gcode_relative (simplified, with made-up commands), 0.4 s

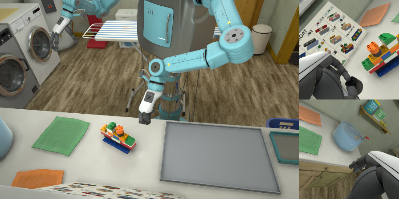R 476 -308 282, 0 0 -100, 100 0 0, 96, tips 15 -12 123, 21 106 124, 4 106 125. L 452 279 140, -1 0 -100, -93 -36 0, 8, tips 18 -30 107, 18 -61 108, 7 -45 63. Base. Camera 823 729 794, -48 -56 -68, -73 68 -5

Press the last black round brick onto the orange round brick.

T2 G91 G1 X71.5 Y-47.2 Z3.0 A0.1 B0.0 C-6.4 S0.0
T2 M100 (thumb) -0.7 -1.9 -0.9
T2 M100 (index) -0.5 1.0 -1.8
